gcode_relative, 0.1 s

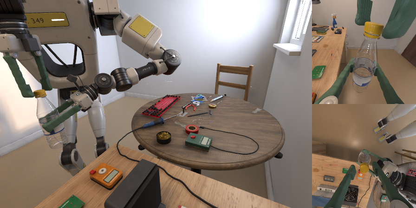R 436 25 295, 0 0 -100, -92 39 0, 55. L 442 18 172, 47 -81 -35, -87 -50 -1, 53. Camera 991 287 415, -90 21 -39, 25 96 -7

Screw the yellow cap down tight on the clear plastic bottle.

T1 G91 G1 X0.2 Y-1.9 Z7.0 A0.4 B-0.3 C0.0 S59.0
T2 G91 G1 X0.0 Y0.0 Z0.0 A0.0 B0.0 C0.0 S51.1
